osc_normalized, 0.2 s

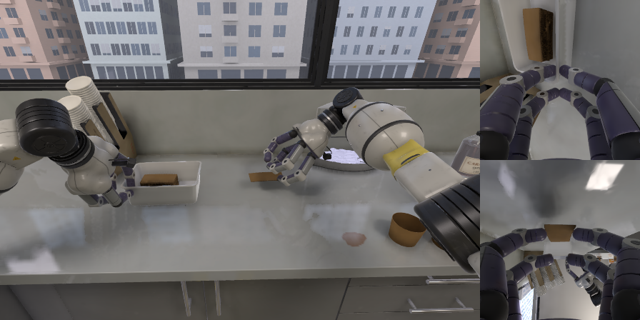R 893 98 88, -24 69 -68, -95 -32 0, 50, tips 30 -38 212, 29 38 212, -29 27 208, -29 -27 208. L 662 552 79, 54 18 -82, -78 -25 -57, 2, tips 29 10 235, 29 -17 234, -29 -11 234, -29 9 234. Camera 160 23 509, 86 22 -46, 25 -97 0

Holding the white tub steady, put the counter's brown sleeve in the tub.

[0.000, 0.000, 0.000, 0.000, 0.000, 0.000, 0.66, 0.000, 0.000, 0.000, 0.000, 0.000, -0.006, 0.000, 0.000, 0.000, 0.000, 0.000, 0.000, 0.000, 0.000, 0.000, 0.000, 0.000, 0.000, 1.00, 0.000, 0.000, 0.000, 0.000, 0.000, 0.000, 0.000, 0.000, 0.000, 0.000, 0.000, 0.000]
